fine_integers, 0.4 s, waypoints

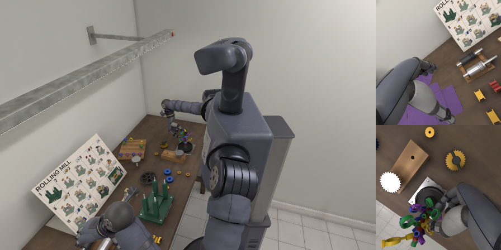R 230 -593 109, -79 35 -51, 53 -3 -84, 15, tips 15 26 124, 16 68 126, 6 43 70, -10 42 63, -22 39 57. L 455 239 289, 0 0 -100, -95 30 0, 96, tips 15 12 123, 21 -106 124, 4 -106 125, -13 -107 122, -28 -104 102. Base. Camera 190 622 981, -1 -84 -55, -100 0 1
23013,-59299,10850,-16858,-13484,5702,1496,1487,2582,12425,1559,6811,12565,636,4344,6992,-1001,4157,6345,-2187,3948,5743,45468,23930,28913,-18603,25290,-24,9600,1504,1199,12309,2109,-10565,12424,398,-10619,12530,-1254,-10690,12154,-2814,-10437,10222,0,0,0

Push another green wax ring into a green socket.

37009,-57934,12361,-18936,-16273,6578,1486,1500,2556,12429,1460,6813,12565,639,4330,7364,-999,4056,6536,-2124,3948,5853,45497,23936,28898,-18605,25293,-22,9600,1504,1199,12309,2109,-10565,12424,398,-10619,12530,-1254,-10690,12154,-2814,-10437,10222,-8,-4,0
